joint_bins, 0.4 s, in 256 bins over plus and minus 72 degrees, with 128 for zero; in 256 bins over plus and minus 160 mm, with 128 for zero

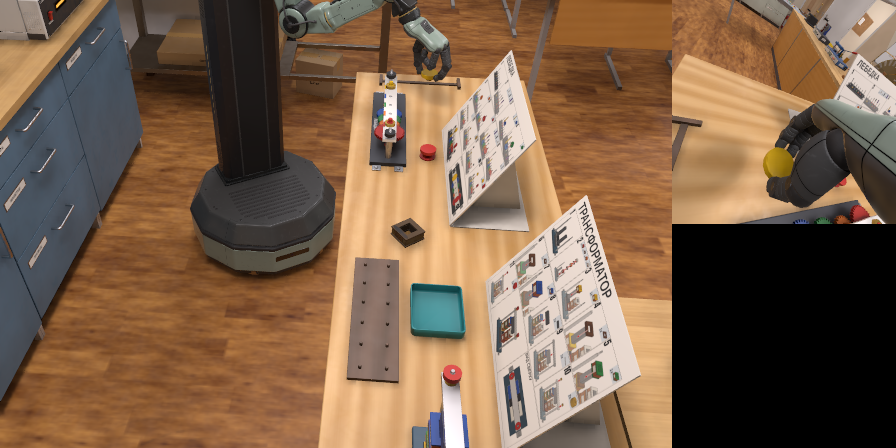R joints -38 15 108 -5 -85 7, 530 359 119, 1 1 -100, 86 50 1, 40, tips 19 26 149, 31 85 150, 9 85 150, -13 52 68. Torso joints 681. Base. Camera 1962 -674 1053, -67 34 -66, 44 90 2

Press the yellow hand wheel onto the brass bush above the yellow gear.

141 116 150 132 118 122 56 128 128 128 128 128 128 128 128 128 128 128 128 128 128 128 128
